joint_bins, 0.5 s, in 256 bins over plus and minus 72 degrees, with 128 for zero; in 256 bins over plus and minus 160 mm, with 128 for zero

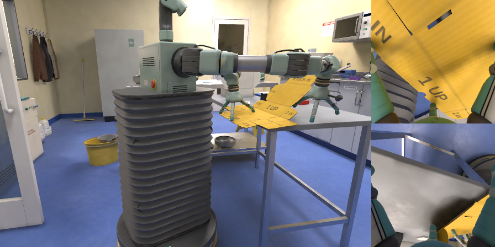R joints 87 44 -88 58 -114 99 14, 623 -372 833, 8 17 -98, -85 52 3, 142, tips 0 -109 127, 95 55 129, -93 54 131. L joints 91 9 -103 106 -127 91 52, 428 -41 786, 11 -4 -99, 93 -35 12, 142, tips 0 110 126, 96 -55 128, -96 -56 128. Torso joints 261. Base. Camera -435 -991 1071, 48 84 -25, 87 -49 -1

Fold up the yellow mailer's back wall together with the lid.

130 141 127 174 120 132 155 255 128 128 128 128 128 128 126 130 126 129 124 128 112 144 136 110 255 128 128 128 128 128 128 128 128 128 128 128 128 128
